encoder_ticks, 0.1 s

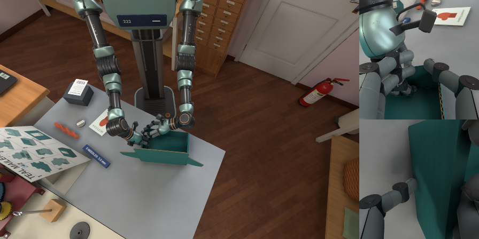R joints 37 -9 50 13 -81 -74, 613 -62 25, 8 36 -93, 20 91 37, 4, tips 0 -10 142, 12 12 146, -12 12 146. L joints 33 -7 51 59 -85 -27, 566 -41 103, -3 -90 -43, -92 20 -34, 12, tips 0 15 144, 12 -15 146, -12 -13 146. Torso joints 772. Base. Camera 904 44 914, -43 11 -90, 13 99 7
2465,1941,2621,2201,1130,1210,4,0,-10,142,12,12,146,-12,12,146,2418,1966,2624,2715,1081,1738,12,0,15,144,12,-15,146,-12,-13,146,772,0,0,2048

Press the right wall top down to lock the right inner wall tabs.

2472,1941,2602,2202,1140,1207,0,0,0,138,12,3,142,-12,2,142,2438,1967,2560,2711,1105,1708,8,0,12,143,12,-12,145,-12,-11,146,770,0,0,2048
